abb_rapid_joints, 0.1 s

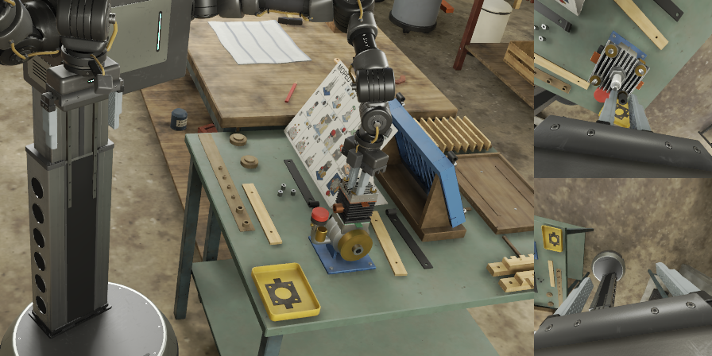R joints -29 146 45 97 -83 47 136, 477 -352 1391, 0 0 -100, 0 -100 0, 110. L joints 103 37 -126 83 -63 14 -141, 582 370 1047, 0 0 -100, 99 -12 0, 21. Torso joints 887. Base. Camera 1392 -956 2086, -52 63 -57, 69 71 15
T_ROB_R: MoveAbsJ [-28.7,146.5,45.3,97.1,-82.9,46.6,136.4], vmax, fine, tool0;
T_ROB_R: g_MoveTo 110.0;
T_ROB_L: MoveAbsJ [102.9,36.8,-126.1,82.5,-63.2,13.6,-141.3], vmax, fine, tool0;
T_ROB_L: g_MoveTo 20.9;
Set_torso [887.4];
Set_base [0.0,0.0,0.0];

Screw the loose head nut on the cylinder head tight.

T_ROB_L: MoveAbsJ [102.8,36.8,-125.9,82.4,-63.3,13.6,-140.6], vmax, fine, tool0;
T_ROB_L: g_MoveTo 26.9;
Set_base [0.1,0.0,0.0];
